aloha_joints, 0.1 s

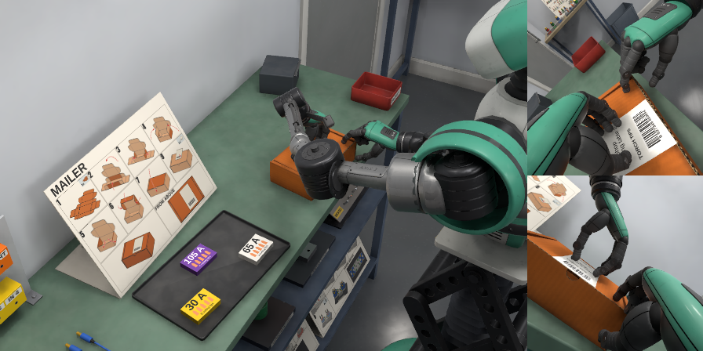R joints -23 33 -17 117 126 20 -101, 432 -189 937, 66 9 -75, 74 10 67, 28, tips 15 17 125, 15 78 125, 7 43 74, -10 40 66, -21 39 59. L joints 70 6 -83 54 99 -55 -53, 505 -109 964, 0 0 -100, 0 100 0, 36, tips 16 -21 124, 21 -72 126, 4 -72 125, -12 -73 122, -27 -75 109. Torso joints 393. Base. Camera -206 1082 2043, 45 -61 -65, -81 -59 -1
[1.219, 0.097, -1.456, 0.946, 1.735, -0.966, -0.917, 0.37, 0.016, -0.021, 0.124, 0.021, -0.072, 0.126, 0.004, -0.072, 0.125, -0.012, -0.073, 0.122, -0.027, -0.075, 0.109, -0.398, 0.576, -0.291, 2.046, 2.195, 0.358, -1.764, 0.29, 0.015, 0.017, 0.125, 0.015, 0.078, 0.125, 0.007, 0.043, 0.074, -0.010, 0.040, 0.066, -0.021, 0.039, 0.059, 0.393, 0.000, 0.000, 0.000]

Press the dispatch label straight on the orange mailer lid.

[1.215, 0.079, -1.449, 0.901, 1.740, -0.973, -0.947, 0.37, 0.014, -0.021, 0.124, 0.021, -0.072, 0.125, 0.004, -0.073, 0.125, -0.012, -0.073, 0.122, -0.027, -0.075, 0.109, -0.392, 0.579, -0.297, 2.043, 2.203, 0.362, -1.767, 0.28, 0.015, 0.017, 0.125, 0.016, 0.076, 0.125, 0.006, 0.043, 0.074, -0.010, 0.040, 0.066, -0.022, 0.039, 0.060, 0.393, 0.000, 0.000, 0.000]
